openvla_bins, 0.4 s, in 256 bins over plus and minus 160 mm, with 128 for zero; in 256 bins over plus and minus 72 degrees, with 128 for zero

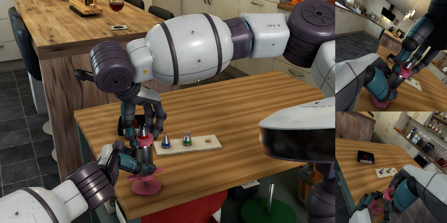R -64 62 981, 1 90 43, 58 -35 73, 43, tips 22 25 153, 30 88 155, 6 89 155. L -67 134 1013, 71 17 68, 61 33 -72, 39, tips 21 -25 153, 29 -84 154, 6 -85 154. Camera 647, -3 -90 -44

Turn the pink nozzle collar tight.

130 128 128 130 198 162 60 128 128 128 128 128 128 128 128 128 128 128 128 128 128 128 51 128 128 128 128 128 128 128 128 128
